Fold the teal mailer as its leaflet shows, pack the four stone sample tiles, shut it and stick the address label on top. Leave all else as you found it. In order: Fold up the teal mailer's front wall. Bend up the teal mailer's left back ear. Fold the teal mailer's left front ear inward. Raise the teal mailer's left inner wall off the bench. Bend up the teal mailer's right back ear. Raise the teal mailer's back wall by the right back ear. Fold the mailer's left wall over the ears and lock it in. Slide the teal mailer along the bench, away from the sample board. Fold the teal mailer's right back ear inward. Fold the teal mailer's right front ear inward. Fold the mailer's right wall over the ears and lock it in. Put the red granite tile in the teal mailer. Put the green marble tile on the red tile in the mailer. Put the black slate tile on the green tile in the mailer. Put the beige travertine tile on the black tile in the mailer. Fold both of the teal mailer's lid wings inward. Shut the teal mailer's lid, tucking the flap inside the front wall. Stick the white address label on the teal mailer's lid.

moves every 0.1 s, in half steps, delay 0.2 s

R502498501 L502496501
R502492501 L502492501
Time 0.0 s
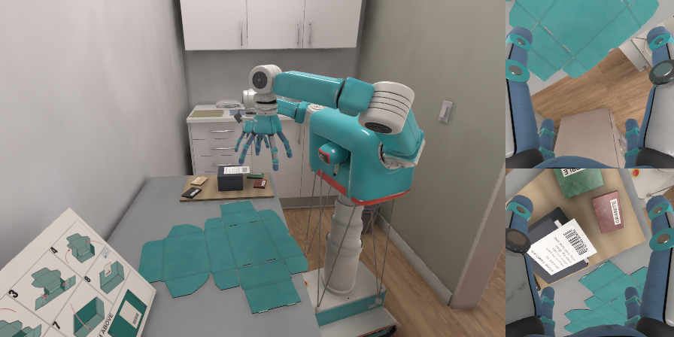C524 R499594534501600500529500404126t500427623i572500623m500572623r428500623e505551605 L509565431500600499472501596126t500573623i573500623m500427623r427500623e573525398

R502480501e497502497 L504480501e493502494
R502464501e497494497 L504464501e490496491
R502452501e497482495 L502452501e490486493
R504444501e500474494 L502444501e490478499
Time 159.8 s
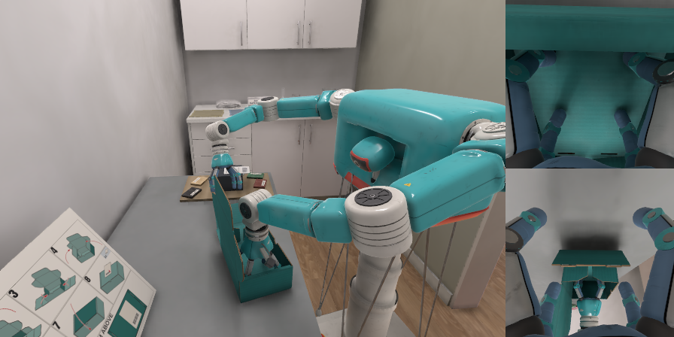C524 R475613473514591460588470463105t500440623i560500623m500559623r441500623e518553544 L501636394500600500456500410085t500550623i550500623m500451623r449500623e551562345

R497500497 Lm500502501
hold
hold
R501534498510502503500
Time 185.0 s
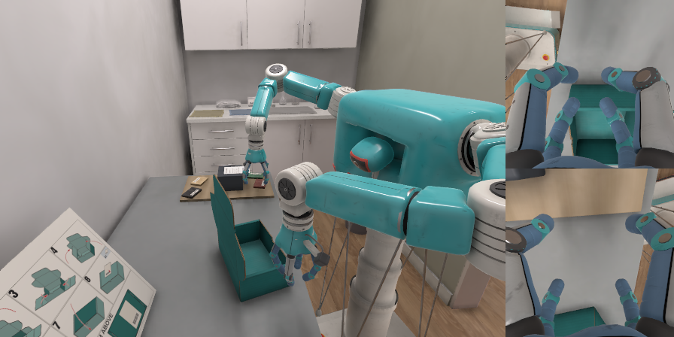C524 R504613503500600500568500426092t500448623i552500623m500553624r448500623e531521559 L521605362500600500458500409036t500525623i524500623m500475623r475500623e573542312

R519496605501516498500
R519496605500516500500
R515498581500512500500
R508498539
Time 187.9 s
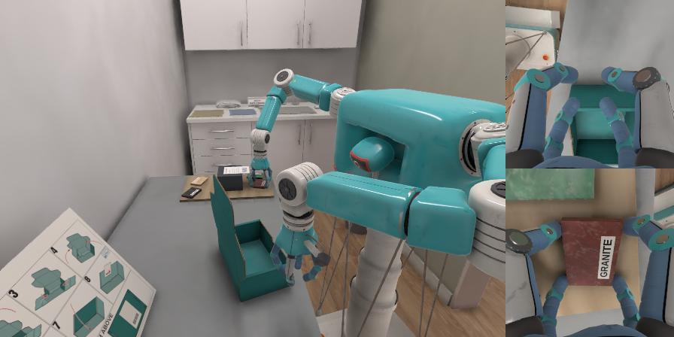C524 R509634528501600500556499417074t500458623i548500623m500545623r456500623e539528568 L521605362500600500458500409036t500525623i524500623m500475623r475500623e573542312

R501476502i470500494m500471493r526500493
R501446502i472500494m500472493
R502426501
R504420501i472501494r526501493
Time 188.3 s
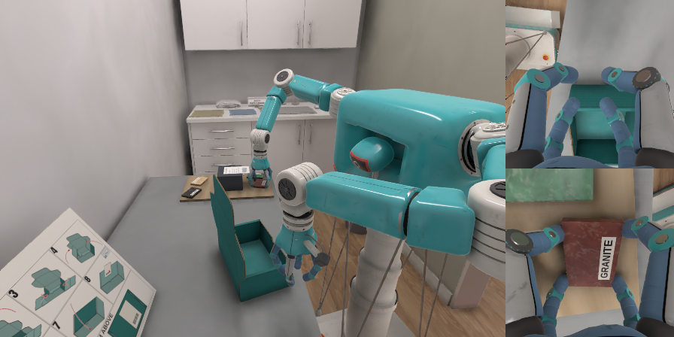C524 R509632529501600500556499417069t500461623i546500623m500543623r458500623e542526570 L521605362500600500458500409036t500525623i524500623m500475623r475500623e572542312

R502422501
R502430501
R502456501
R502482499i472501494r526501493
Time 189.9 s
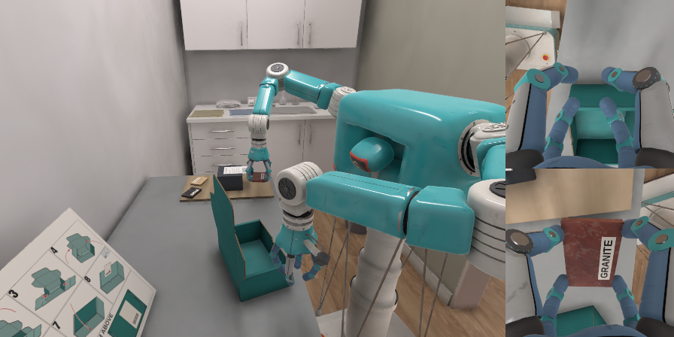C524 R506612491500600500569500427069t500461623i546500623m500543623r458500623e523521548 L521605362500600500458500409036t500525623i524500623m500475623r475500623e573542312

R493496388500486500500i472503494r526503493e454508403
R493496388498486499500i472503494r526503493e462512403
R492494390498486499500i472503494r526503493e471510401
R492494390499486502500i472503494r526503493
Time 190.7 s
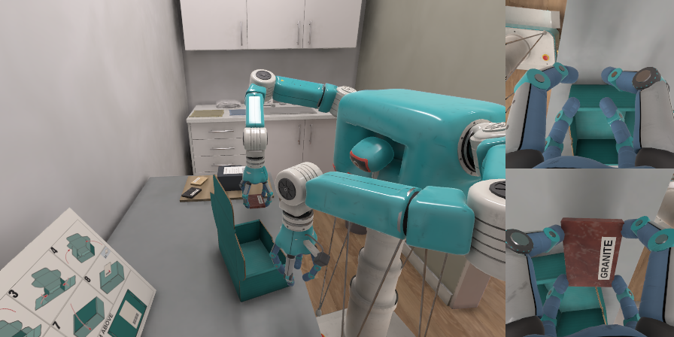C524 R501611442500600500582500443069t500461623i546500623m500543623r458500623e509527504 L521605362500600500458500409036t500525623i524500623m500475623r475500623e573542312

R492496390499486502500i472504494r526504493
R492496390499486502500i472504494r526504493
R492504398500488500500i472504494r526504493
R492528423499492502500i472504494r526504493
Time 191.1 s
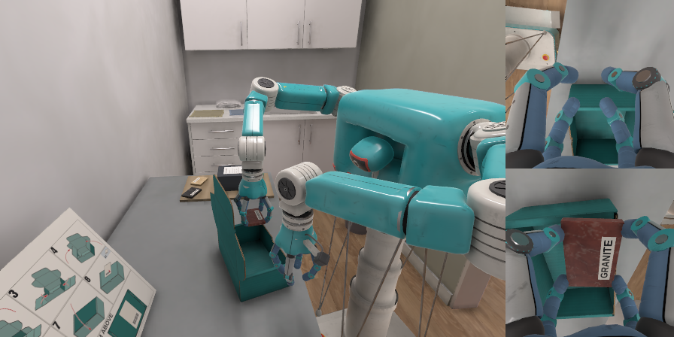C524 R499611418500600500588500452069t500461623i546500623m500543623r458500623e512532482 L521605362500600500458500409036t500525623i524500623m500475623r475500623e573542312

R495556449499494502500i472504494r526504493
R496580476i472505494r526504493
R496590493i472505494r526505493e517562474
R498576499i472505494r526505493e514548485
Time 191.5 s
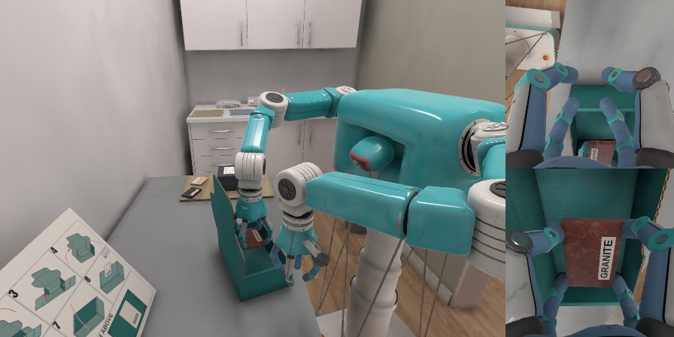C524 R498620403500600501591500458069t500461623i546500623m500543623r458500623e517545468 L521605362500600500458500409036t500525623i524500623m500475623r475500623e572542312

R500554500i472505494r526505493e513534491
R499534502i472505494r526505493
R501520502i472505494r526505493
R502508501t500517496i472505494r526505493
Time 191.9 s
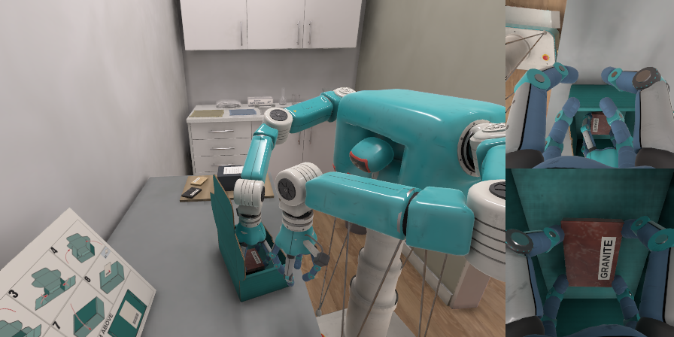C524 R497635402500600500591500458069t500461623i546500623m500543623r458500623e520553465 L521605362500600500458500409036t500525623i524500623m500475623r475500623e573542312

Rt500513497i479503496m500479496r520503496
Rt500504499i493501499m500493499r507501499
R502498501t500499500i501500500m500501500r499500500
Rt500498500i502500500m500502500r498500500
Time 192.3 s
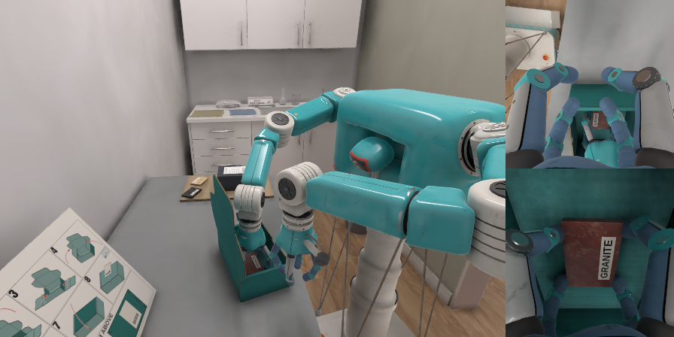C524 R497637402500600500591500458071t500460623i547500623m500544623r458500623e521554464 L521605362500600500458500409036t500525623i524500623m500475623r475500623e573542312

R502496501t500497500i503500500m500503500r497500500
R502494501t500496500i504500500m500504500r496500500
Rt500490500i508500500m500508500r492500500
hold
Rt500494500i502500500m500503500r496500500
Rt500499500i497500500
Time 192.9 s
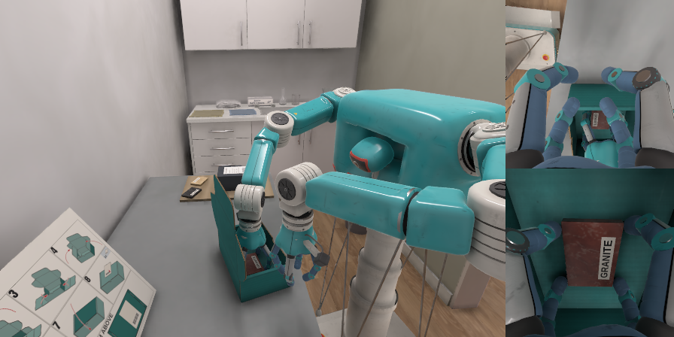C524 R497637402500600500591500458085t500452623i553500623m500550623r451500623e520554465 L521605362500600500458500409036t500525623i524500623m500475623r475500623e572542312

hold
R502488501
R502448501
R501408502
R502394509
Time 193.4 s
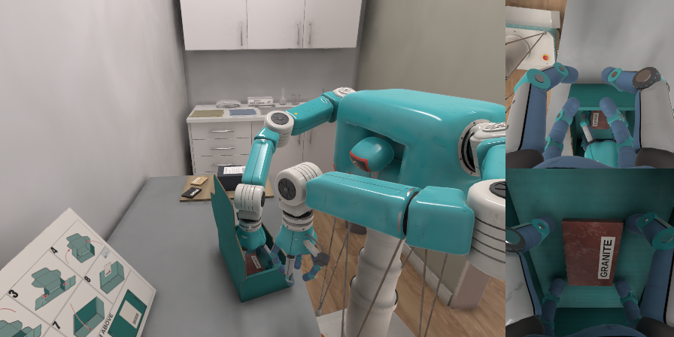C524 R497635402500600500591500458090t500449623i552500623m500552623r449500623e519551466 L521605362500600500458500409036t500525623i524500623m500475623r475500623e572542312

R505404520t500498500i501500500m500501500r498500500e480432536
R504434547500498500500e473438553
R503462573500496500500
R504484594501494498500
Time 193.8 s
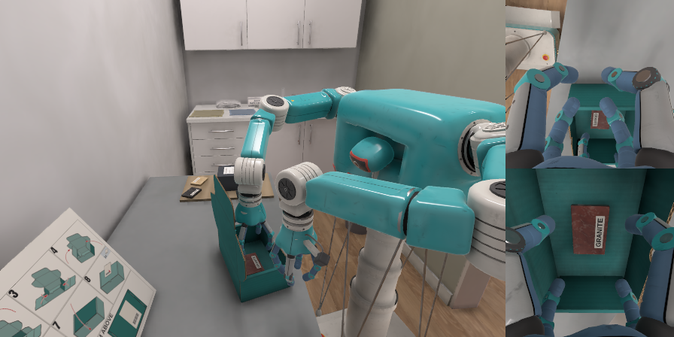C524 R498615405500600500591500458091t500448623i552500623m500552623r448500623e514536474 L521605362500600500458500409036t500525623i524500623m500475623r475500623e573542312

R505494603500494500500
R507500605500494500500e482478597
R507500605500494500500e490478597
R505498605501494498500e497480595
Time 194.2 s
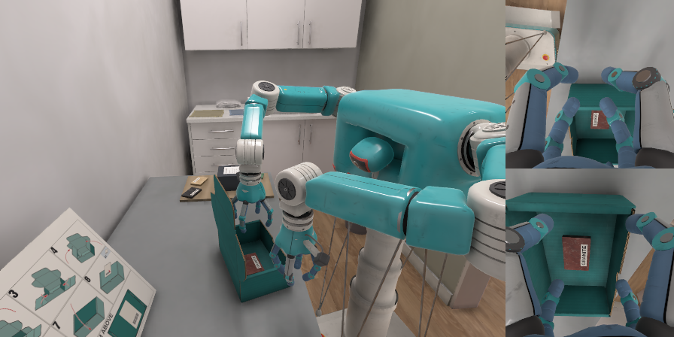C524 R498612426499600500592501462092t500447623i552500623m500553623r447500623e509530495 L521605362500600500458500409036t500525623i524500623m500475623r475500623e573542312

R504498607501494498500e504482594
R505498605500494500500
R506498607502494501500
R506498607502494501500
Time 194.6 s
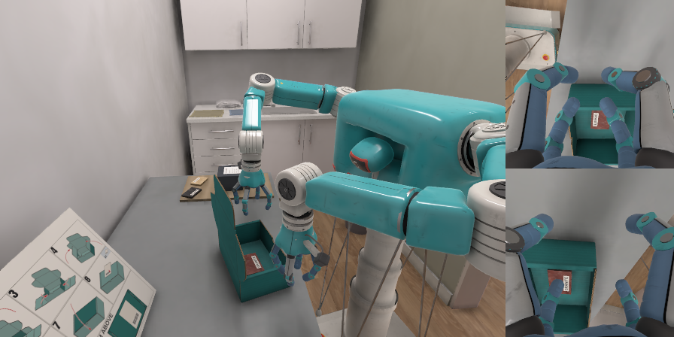C524 R499612449500600500594500466092t500447623i552500623m500553623r447500623e510526516 L521605362500600500458500409036t500525623i524500623m500475623r475500623e573542312

R504498607500494500500
R505500605500494500500e536490590
R505500605500494500500e542486584
R505498605502494501500
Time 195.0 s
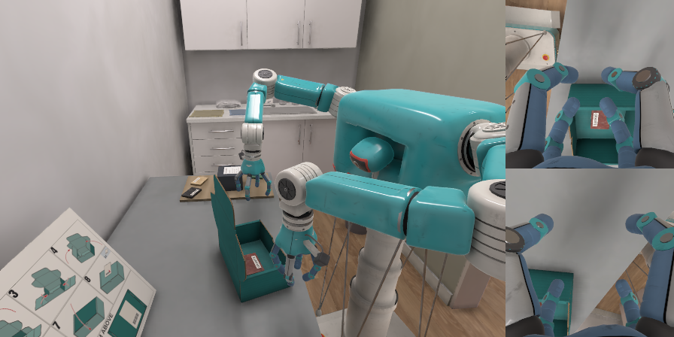C524 R500612472500600499595500470092t500447623i552500623m500553623r447500623e516524537 L521605362500600500458500409036t500525623i524500623m500475623r475500623e573542312

R505498605502496501500
R504498607500496500500
R504498607500494500500
R506498607500494500500
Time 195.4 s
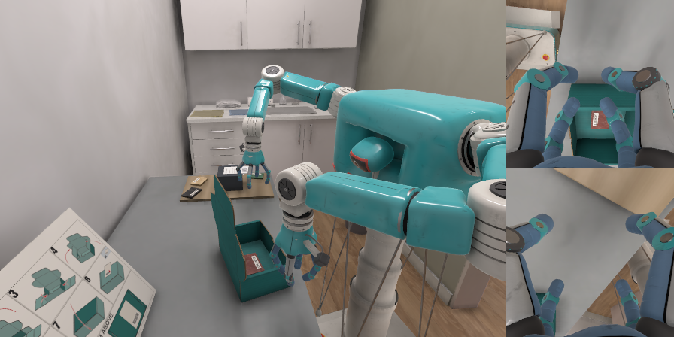C524 R501613495500600500597500474092t500447623i552500623m500553623r447500623e528523555 L521605362500600500458500409036t500525623i524500623m500475623r475500623e573542312

R507498605501494498500
R505498605502494501500
R504500607502494501500
R504498607500494500500
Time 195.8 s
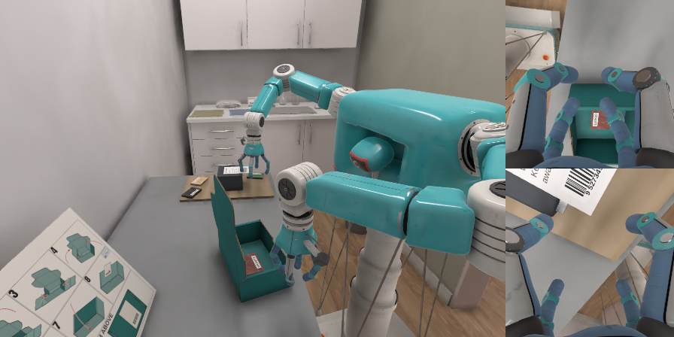C524 R502613518500600500598500478092t500447623i552500623m500553623r447500623e543522569 L521605362500600500458500409036t500525623i524500623m500475623r475500623e573542312

R505498605500494500500
R505498605500494500500
R504498599500496500500
R504498561
